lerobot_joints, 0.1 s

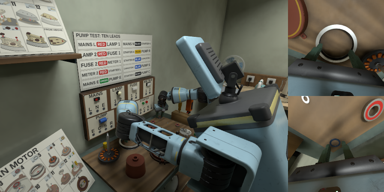R joints 115 32 -102 55 -97 69 -125, 699 -349 32, 22 -14 -96, 50 87 -1, 37. L joints 120 10 -104 60 -80 80 -116, 619 69 66, -1 -1 -100, -26 97 -1, 85. Torso joints 399. Base. Camera -31 664 651, 63 -70 -33, -74 -67 1
{"right_j1.pos": 115.2, "right_j2.pos": 32.4, "right_j3.pos": -101.9, "right_j4.pos": 54.7, "right_j5.pos": -96.8, "right_j6.pos": 69.4, "right_j7.pos": -124.7, "right_grip.pos": 33, "left_j1.pos": 120.5, "left_j2.pos": 9.7, "left_j3.pos": -103.6, "left_j4.pos": 59.6, "left_j5.pos": -80.1, "left_j6.pos": 80.3, "left_j7.pos": -116.2, "left_grip.pos": 77, "t1.pos": 398.6, "forward.pos": 0.0, "left.pos": 0.0, "turn_left.pos": 0.0}

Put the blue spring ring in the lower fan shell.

{"right_j1.pos": 115.0, "right_j2.pos": 32.3, "right_j3.pos": -102.1, "right_j4.pos": 54.6, "right_j5.pos": -96.9, "right_j6.pos": 69.6, "right_j7.pos": -124.7, "right_grip.pos": 31, "left_j1.pos": 120.5, "left_j2.pos": 9.6, "left_j3.pos": -103.5, "left_j4.pos": 59.4, "left_j5.pos": -80.1, "left_j6.pos": 80.4, "left_j7.pos": -116.3, "left_grip.pos": 77, "t1.pos": 398.4, "forward.pos": 0.0, "left.pos": 0.0, "turn_left.pos": 0.0}
